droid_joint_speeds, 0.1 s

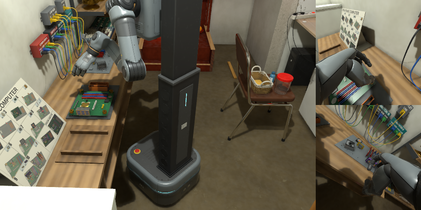R joints 56 81 -98 129 22 -26 56, 449 -149 154, 0 0 -100, 73 69 0, 16, tips 17 24 108, 26 69 109, 6 44 75, -13 40 66. L joints -41 20 -21 136 -36 -95 141, 290 367 156, 48 13 -87, 42 -90 10, 16, tips 17 -24 123, 26 -69 125, 6 -44 75, -13 -40 66. Torso joints 763. Base. Camera -920 917 872, 58 -55 -60, -69 -73 0

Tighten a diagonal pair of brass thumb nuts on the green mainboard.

[0.01, -0.01, 0.00, -0.01, 0.01, -0.01, 0.00, 0.83, 0.000, 0.000, 0.000, 0.000, 0.000, 0.000, 0.000, 0.000, 0.000, 0.000, 0.000, 0.000, 0.01, 0.00, 0.01, -0.01, 0.01, 0.00, -0.01, 0.84, 0.000, 0.000, 0.000, 0.000, 0.000, 0.000, 0.000, 0.000, 0.000, 0.000, 0.000, 0.000, 0.000, 0.000, 0.000, 0.04]
